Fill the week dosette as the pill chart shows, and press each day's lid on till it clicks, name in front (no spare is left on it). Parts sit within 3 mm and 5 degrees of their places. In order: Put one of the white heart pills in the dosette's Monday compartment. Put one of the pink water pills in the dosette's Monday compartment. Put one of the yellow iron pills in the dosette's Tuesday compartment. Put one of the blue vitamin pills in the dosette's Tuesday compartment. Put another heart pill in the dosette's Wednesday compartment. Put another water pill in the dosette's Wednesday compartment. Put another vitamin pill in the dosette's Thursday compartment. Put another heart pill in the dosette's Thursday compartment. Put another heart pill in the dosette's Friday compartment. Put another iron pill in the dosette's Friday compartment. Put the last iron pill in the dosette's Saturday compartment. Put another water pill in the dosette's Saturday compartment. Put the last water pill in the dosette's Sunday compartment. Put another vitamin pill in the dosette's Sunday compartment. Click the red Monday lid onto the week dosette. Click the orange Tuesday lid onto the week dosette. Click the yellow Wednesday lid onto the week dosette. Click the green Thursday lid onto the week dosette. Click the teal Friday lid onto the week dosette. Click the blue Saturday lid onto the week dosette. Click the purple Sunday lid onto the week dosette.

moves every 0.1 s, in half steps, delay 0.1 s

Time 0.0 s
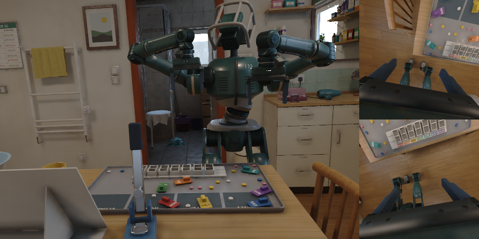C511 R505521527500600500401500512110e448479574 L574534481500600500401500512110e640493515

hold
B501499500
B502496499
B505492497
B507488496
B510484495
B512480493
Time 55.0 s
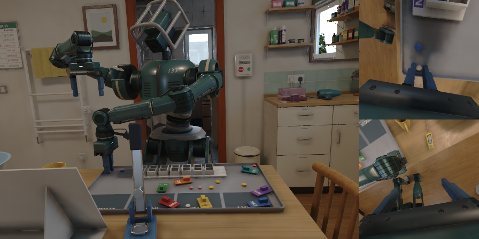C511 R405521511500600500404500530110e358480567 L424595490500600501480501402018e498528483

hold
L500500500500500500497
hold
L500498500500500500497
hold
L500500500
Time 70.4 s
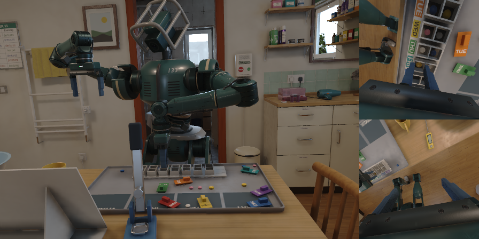C511 R405521511500600500404500530110e358479567 L479589482500600500493500400024e553523474

L530468470500508500500
L556468446500512500500
L575478428500518500500
L586490416500524500500
L590500414500526500500
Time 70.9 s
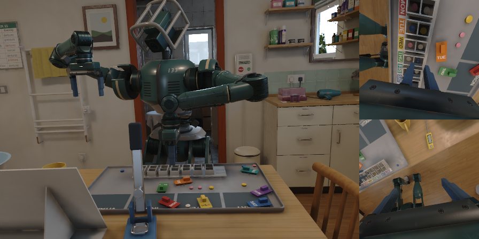C511 R405521511500600500404500530110e358479567 L492582469499600500481500402024e569518479

L591510412500526500500e557492529
L589520415498526499500e544494525
L574530430498524499500
L559536445500520500500
L534536468500512500500
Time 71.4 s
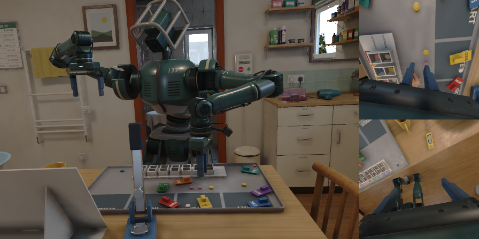C511 R405521511500600500404500530110e358479567 L515587448499600500459500409024e580518485

L515530486498506499500
L502516497
hold
L500500500
hold
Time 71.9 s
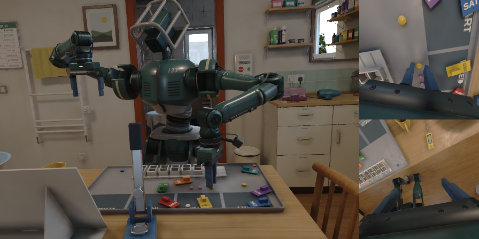C511 R405521511500600500404500530110e358479567 L518592445499600500455500411024e580520485

hold
L500508500
L500516500500500500497
L500514500
L500508500
hold
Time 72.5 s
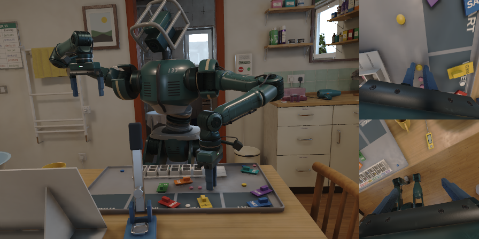C511 R405521511500600500404500530110e358479567 L518595445499600500455500411021e579521485

hold
L500500500500500500497
hold
L500500500500500500497
hold
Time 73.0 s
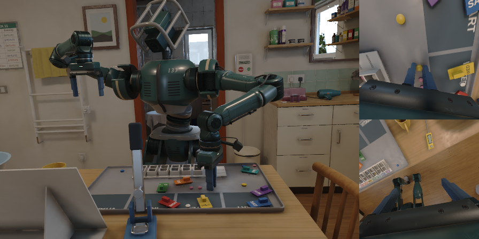C511 R405521511500600500404500530110e358479567 L518595445499600500455500411015e579521485

L500500500500500500497
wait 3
L491478506
L478458514
L452450528
L430456542
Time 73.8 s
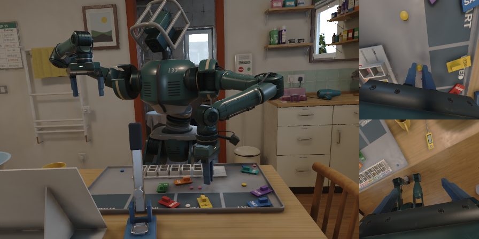C511 R405521511500600500404500530110e358479567 L513588448499600500455499411015e578519484

L414466553
L406476557e439492469
L404486560e432496468
L404494560e424500470
L404504560e417504473
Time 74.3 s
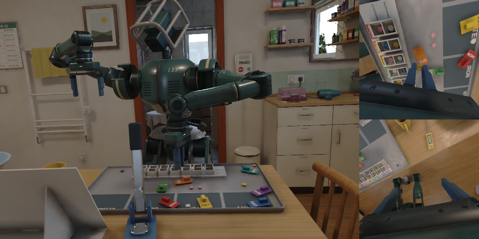C511 R405522511500600500404500530110e358479567 L491582462500600500455500411015e566517478

L406510560
L419518552
L435524538
L460526524
L481522514
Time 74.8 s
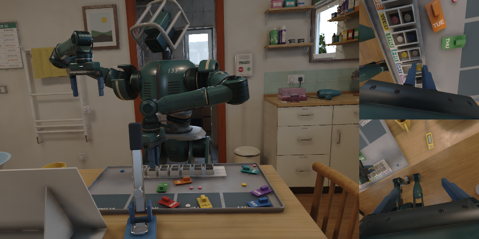C511 R405521511500600500404500530110e358480567 L469587475500600500455500411015e543521472

L495514504
hold
L500500500
hold
L500500500500500500509
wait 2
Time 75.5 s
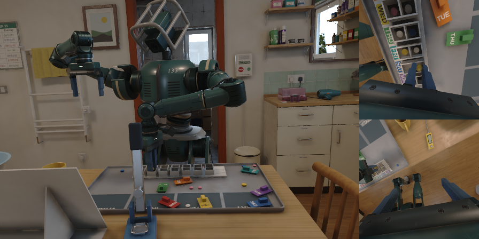C511 R405521511500600500404500530110e358480567 L468589476500600500455500411019e542522472

hold
hold
hold
L514482490
L531468475
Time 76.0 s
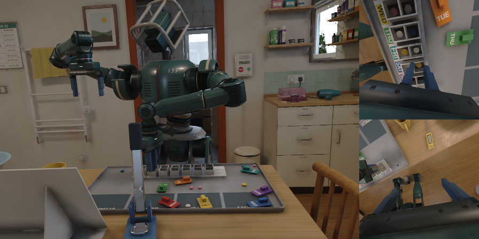C511 R405522511500600500404500530110e358480567 L468589476500600500455500411024e544521472

L556468456
L579478445
L594488433
L596496430
L596508430
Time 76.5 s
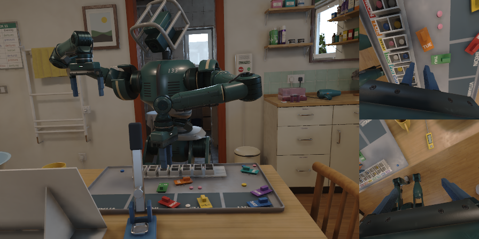C511 R405521511500600500404500530110e358480567 L487582462499600500455500411024e563518477

L592520432
L580532443
L561538457
L537536474
L515528488e502500501
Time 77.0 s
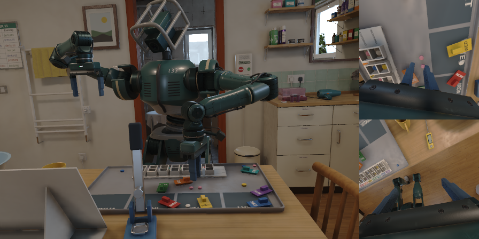C511 R405521511500600500404500530110e358480567 L507589448499600500455500411024e573520482

L505516496e500498500
L499504497500500500500
hold
hold
L499508502
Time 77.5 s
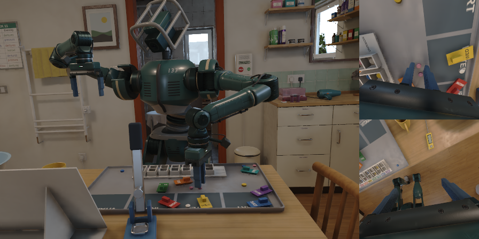C511 R405522511500600500404500530110e358480567 L509592446499600500455500411024e574520482

L499516502500500500497
L500516500
L500508500500500500497
hold
hold
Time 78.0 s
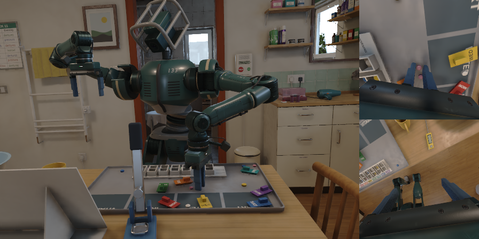C511 R405521511500600500404500530110e358480567 L509595446500600500455500411019e573521482

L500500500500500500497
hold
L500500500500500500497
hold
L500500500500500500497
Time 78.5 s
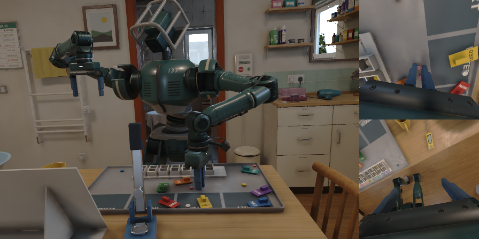C511 R405521511500600500404500530110e358480567 L509595446500600500455500411013e573521482

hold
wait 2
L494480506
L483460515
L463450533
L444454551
